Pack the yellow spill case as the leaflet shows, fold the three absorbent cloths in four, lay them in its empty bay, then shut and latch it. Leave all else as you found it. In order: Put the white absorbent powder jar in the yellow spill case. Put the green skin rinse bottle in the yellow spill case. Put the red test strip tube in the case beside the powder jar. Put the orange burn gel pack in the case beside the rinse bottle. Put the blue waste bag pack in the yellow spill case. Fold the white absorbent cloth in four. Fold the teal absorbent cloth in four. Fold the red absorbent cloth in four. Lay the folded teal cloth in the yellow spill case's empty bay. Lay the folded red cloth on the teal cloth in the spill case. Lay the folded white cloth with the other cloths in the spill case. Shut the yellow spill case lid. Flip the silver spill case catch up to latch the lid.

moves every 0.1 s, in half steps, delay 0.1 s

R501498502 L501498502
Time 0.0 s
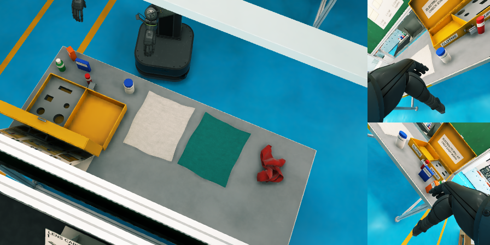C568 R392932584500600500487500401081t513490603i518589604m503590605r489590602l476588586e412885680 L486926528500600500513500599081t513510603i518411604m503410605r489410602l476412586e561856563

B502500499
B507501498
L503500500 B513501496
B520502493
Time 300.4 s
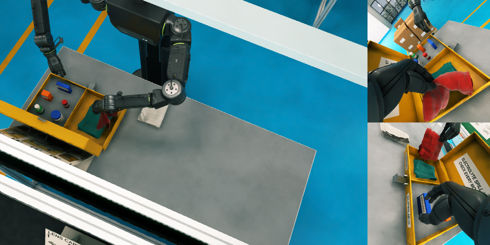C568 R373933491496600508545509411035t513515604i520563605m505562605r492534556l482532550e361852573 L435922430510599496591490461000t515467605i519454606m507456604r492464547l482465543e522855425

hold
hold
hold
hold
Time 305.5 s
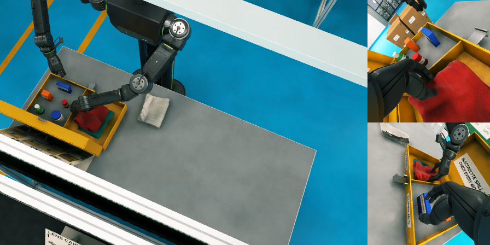C568 R373934491496600508545509411035t513515604i520563605m505562605r492534556l482532550e361852573 L401953443512599495591487460030t512482604i520440606m505439606r492466555l482467549e484883448

hold
Li500501500m500501500
L503496503501500502500
hold
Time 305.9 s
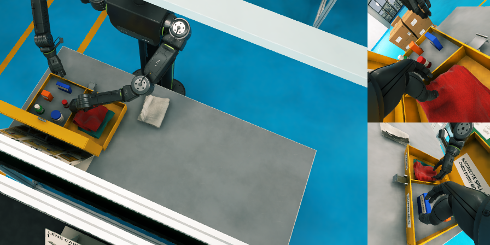C568 R373934491496600508545509411035t513515604i520563605m505562605r492534556l482532550e361852573 L400949444510599496591489460032t512483605i520439605m505438606r492466555l482467550e486881446

L504498502
hold
L506496501i500499500
L514492499501500502500
L527486496501500504500t500501500m500499500
L555474489503500507500
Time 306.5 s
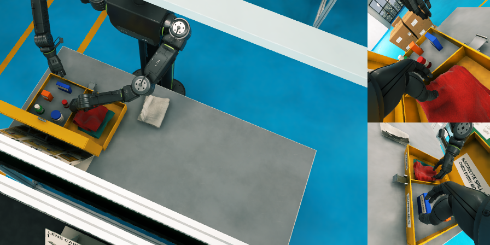C568 R373934491496600508545509411035t513515604i520563605m505562605r492534556l482532550e361852573 L401949444510599496591489460032t512483605i520438605m505438606r492466555l482467550e487881445

L581464483505500509500e599488441
L606464481504500512500e622490438
R504498502 L617470483506500513500e634492446
L622480486507500512500e637498459
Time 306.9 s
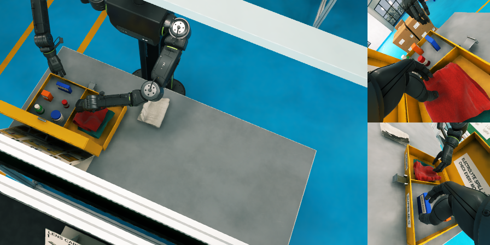C568 R373934491497600508545509411035t513515604i520563605m505562605r492534556l482532550e361852573 L410944441505600497592494460034t512484605i520438605m505438606r492466555l482467550e500880437

L625486489507500512500e637500472
L626490493507500512500e637502485
L626492496507500512500e637500495
L628494499506500511500e633498503
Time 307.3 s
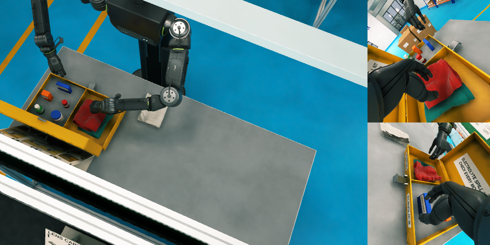C568 R373934491496600508545508411035t513515604i520563605m505562605r492534556l482532550e361852573 L429942439498600500592502460034t512484605i520438605m505438606r492466555l482467550e522880431

L623496503506500511500e627496511
L603498504
L576498505504500505500
L545500505
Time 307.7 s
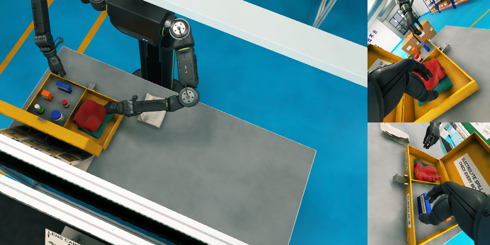C568 R373934491496600508545509411035t513515604i520563605m505562605r492534556l482532550e361852573 L447941439492600503592509461034t512484605i520438605m505438606r492466555l482467550e542879432

L523500502
hold
hold
hold
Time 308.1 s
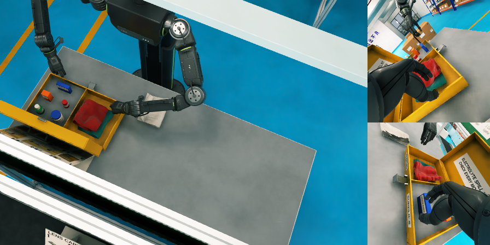C568 R373934491496600508545509411035t513515604i520563605m505562605r492534556l482532550e361852573 L452941439491600504591510461034t512484605i520438605m505438606r492466555l482467550e547879433

L517500502
L535500502
L569504503
L602508505
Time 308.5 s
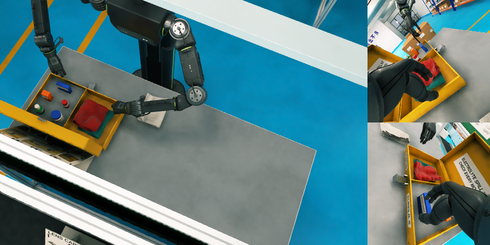C568 R373934491496600508545509411035t513515604i520563605m505562605r492534556l482532550e361852573 L455941439491600504591510461034t512484605i520438605m505438606r492466555l482467550e549879434

L623514509
L632520511499502498500
L635524514
L633530516500500497500
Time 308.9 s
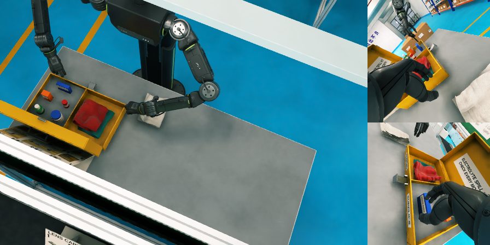C568 R373933491496600508545509411035t513515604i520563605m505562605r492534556l482532550e361852573 L473944440491600503591510460034t512484605i520438605m505438606r492466555l482467550e564877439

L630536518500500497500
L628544522499500496500e573472552
L625550525e563472549
L618554525
